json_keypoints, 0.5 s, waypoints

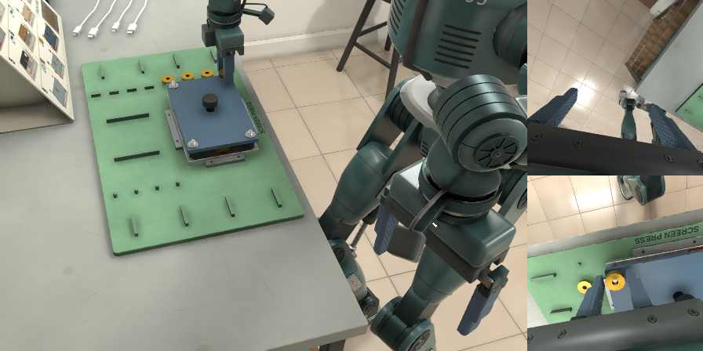R 263 -380 66, 0 0 -100, 29 96 0, 34. L 489 343 318, 0 0 -100, 0 -100 0, 110. Base. Camera 864 553 842, -44 -57 -70, -81 58 3
{"right": {"points": [263.5, -379.9, 185.7, 255.5, -405.9, 65.7, 271.2, -354.1, 65.7]}, "left": {"points": [488.5, 343.4, 438.5, 488.5, 278.4, 318.5, 488.5, 408.4, 318.5]}, "base": [0.0, 0.0, 0.000]}

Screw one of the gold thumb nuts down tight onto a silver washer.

{"right": {"points": [263.2, -380.6, 185.6, 284.1, -397.8, 65.7, 242.5, -364.1, 65.6]}, "left": {"points": [488.4, 343.1, 438.9, 488.5, 278.3, 318.8, 488.5, 408.3, 319.0]}, "base": [-0.1, 0.1, 0.000]}
